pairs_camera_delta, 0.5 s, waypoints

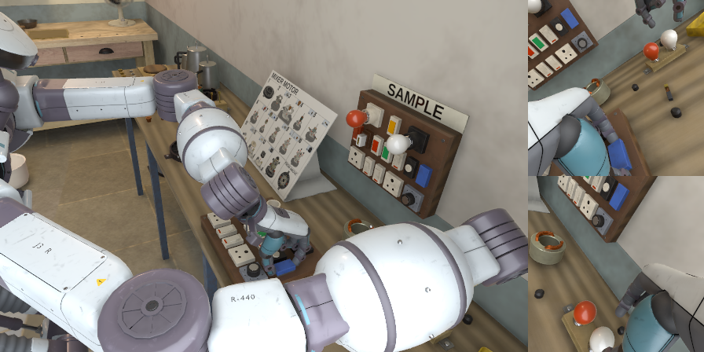R 351 224 733, -4 83 55, 56 -44 70, 32, tips 21 21 153, 21 94 155, 9 54 93. L 46 194 857, -2 83 56, -89 24 -39, 27, tips 22 -25 153, 22 -88 155, 9 -56 79. Camera 686, 4 -84 -54

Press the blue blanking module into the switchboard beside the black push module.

R: position x=+0 y=+1 z=+1 grip=-1 thumb thumb_x=+0 thumb_y=+0 thumb_z=+0 index index_x=+0 index_y=+0 index_z=+0 middle middle_x=+0 middle_y=+1 middle_z=+0 | L: position x=+0 y=+1 z=+1 rotation rx=+0.1 ry=+0.0 rz=+0.0 grip=+6 thumb thumb_x=+0 thumb_y=+5 thumb_z=+0 index index_x=+0 index_y=-5 index_z=+0 middle middle_x=+0 middle_y=+0 middle_z=+0
